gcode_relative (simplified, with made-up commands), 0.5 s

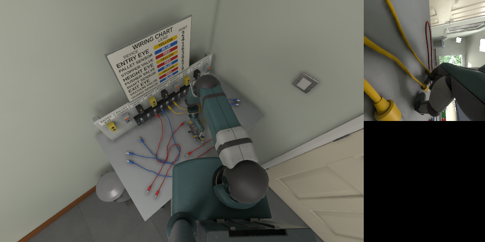R 389 85 0, -51 37 -78, -64 -77 5, 14, tips 16 27 106, 17 68 108, 7 43 74. Camera 4 171 942, 47 -1 -88, -2 -100 0

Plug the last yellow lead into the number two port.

G91 G1 X0.3 Y-0.2 Z1.5 A0.0 B0.0 C0.3 S7.2
M100 (thumb) 0.5 5.4 -0.1
M100 (index) 1.2 -6.1 0.1
